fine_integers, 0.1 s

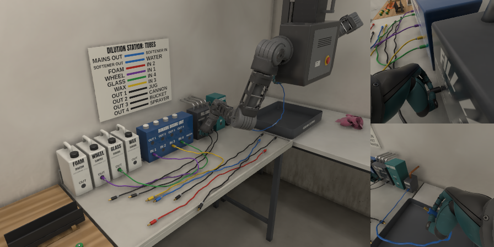R 323 -394 275, -22 41 -89, 97 10 -20, 1, tips 20 36 106, 19 59 108, 6 46 63, -10 44 56. L 492 186 38, 38 -29 -88, 6 -94 34, 1, tips 17 -35 107, 19 -57 108, 7 -45 63, -10 -42 56. Base. Camera -599 1339 789, 68 -62 -39, -68 -73 -3
32321,-39423,27532,-18338,-19459,-2023,136,1967,3610,10559,1866,5924,10770,642,4568,6263,-1010,4351,5582,49192,18618,3764,27557,1772,5280,141,1741,-3457,10659,1867,-5695,10841,668,-4501,6298,-990,-4239,5625,0,0,0

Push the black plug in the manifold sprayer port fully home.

32349,-39428,27550,-18344,-19466,-2026,0,1950,4425,10155,1989,5015,10265,644,4566,6271,-1057,4347,5529,49977,18620,4565,27554,1780,5315,24,1959,-5415,9363,2245,-3728,9441,670,-4510,6299,-985,-4160,5677,4,-1,0
